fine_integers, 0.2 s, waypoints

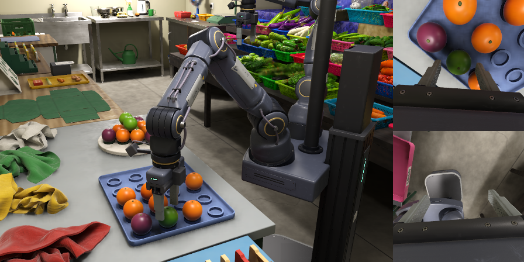R 385 -224 330, 0 0 -100, 0 -100 0, 110. L 89 688 60, 0 0 -100, 21 -98 0, 64. Base. Camera -442 1309 586, 54 -76 -37, -81 -58 0
38453,-22450,33002,-31414,29,19,11000,8913,68763,5972,-31225,-3235,3,6402,0,0,0

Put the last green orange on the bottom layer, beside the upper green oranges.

38454,-22445,33005,-31407,30,3,11000,8918,68693,3738,-31226,-3220,0,5902,13,-13,-4
